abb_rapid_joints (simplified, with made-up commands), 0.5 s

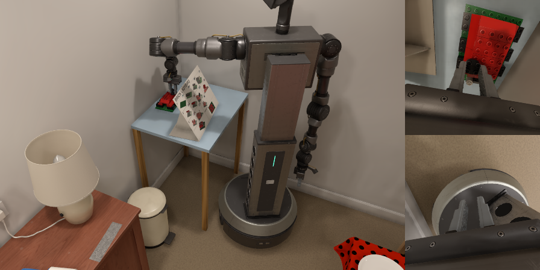R joints -3 7 -122 24 -2 -15 58, -71 -235 451, -16 0 -99, -89 43 15, 20. L joints 76 74 -106 94 -61 -6 84, 392 562 894, 0 0 -100, 42 91 0, 24. Torso joints 848. Base. Camera -1472 482 2042, 77 -5 -63, -6 -100 0
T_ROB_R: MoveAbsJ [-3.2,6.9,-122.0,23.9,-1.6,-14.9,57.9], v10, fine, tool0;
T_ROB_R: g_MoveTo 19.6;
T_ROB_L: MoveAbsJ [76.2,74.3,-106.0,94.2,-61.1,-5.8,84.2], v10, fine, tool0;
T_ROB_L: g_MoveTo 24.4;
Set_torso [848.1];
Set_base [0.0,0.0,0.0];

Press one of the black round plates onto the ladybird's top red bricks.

T_ROB_L: MoveAbsJ [73.9,80.8,-106.2,95.7,-58.5,-5.6,79.4], v150, fine, tool0;
T_ROB_L: g_MoveTo 13.3;
Set_base [-0.1,0.0,0.0];
